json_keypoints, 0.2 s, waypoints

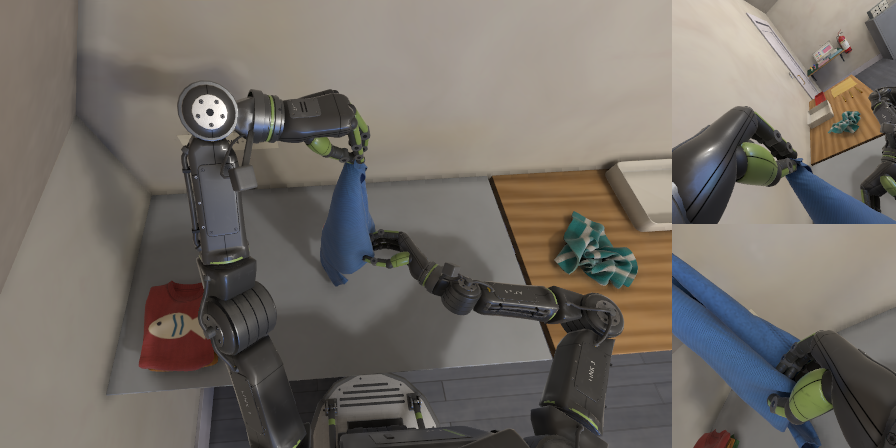R 474 51 225, 12 97 -21, 99 -12 -1, 28, tips 15 24 124, 21 67 125, 4 67 126, -12 68 122, -28 68 109. L 509 95 524, 9 -50 -86, -14 85 -51, 0, tips 15 -39 125, 22 -50 125, 7 -49 126, -13 -47 122, -27 -49 109. Base. Camera 181 147 920, 46 -3 -89, -6 -100 0
{"right": {"points": [459.8, -65.9, 250.1, 450.2, 53.4, 225.0, 497.5, 47.6, 224.3], "thumb": [15.4, 24.4, 124.3], "index": [20.9, 67.1, 125.3], "middle": [4.2, 67.0, 125.5], "ring": [-12.3, 67.8, 121.8], "little": [-27.6, 68.3, 109.0]}, "left": {"points": [498.6, 154.5, 627.8, 507.6, 103.1, 519.3, 510.4, 86.1, 529.4], "thumb": [14.9, -38.7, 125.0], "index": [22.3, -49.5, 125.5], "middle": [6.9, -48.9, 126.2], "ring": [-12.7, -47.3, 121.9], "little": [-27.2, -49.2, 109.2]}, "base": [0.0, 0.0, 0.000]}

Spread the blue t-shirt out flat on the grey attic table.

{"right": {"points": [459.1, -64.5, 249.1, 453.4, 54.4, 223.9, 492.9, 49.5, 223.4], "thumb": [15.4, 28.4, 124.3], "index": [20.9, 62.2, 125.3], "middle": [4.1, 62.0, 125.5], "ring": [-12.3, 62.8, 121.8], "little": [-27.5, 63.3, 109.0]}, "left": {"points": [498.5, 154.5, 627.9, 507.5, 103.2, 519.4, 510.3, 86.1, 529.5], "thumb": [19.8, -74.1, 106.8], "index": [18.3, -29.6, 115.7], "middle": [4.8, -37.1, 119.6], "ring": [-12.7, -47.2, 121.8], "little": [-27.1, -49.1, 109.2]}, "base": [0.1, -0.1, 0.000]}
